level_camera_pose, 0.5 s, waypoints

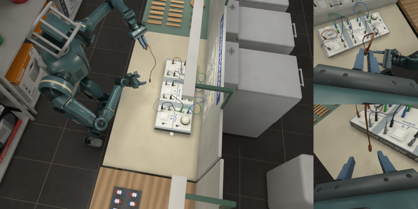R -64 1436 958, 61 60 51, 65 -1 -76, 60. L -36 1189 1048, 47 75 -47, -71 0 -71, 11. Base. Camera 1572, 3 88 47, 100 -3 0
R484859490561560551565499424060 L491797512547575453429500429011 B500500500

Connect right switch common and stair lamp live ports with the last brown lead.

R485860496560560553566500425060 L489788513561569461447500415000
